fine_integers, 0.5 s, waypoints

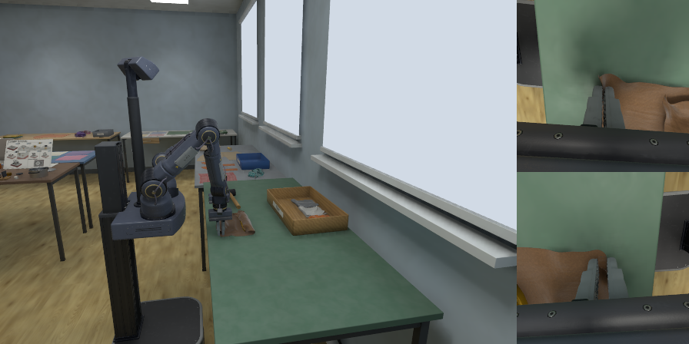R 350 -159 13, 0 0 -100, -100 -1 0, 10. L 360 86 13, 0 0 -100, 100 1 0, 2. Base. Camera 260 -1587 688, 19 95 -25, 98 -19 0
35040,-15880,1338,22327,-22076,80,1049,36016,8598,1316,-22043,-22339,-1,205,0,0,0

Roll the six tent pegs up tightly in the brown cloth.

35551,-15958,1142,22313,-22062,59,407,36612,8670,1162,-22031,-22343,1,161,5,3,1
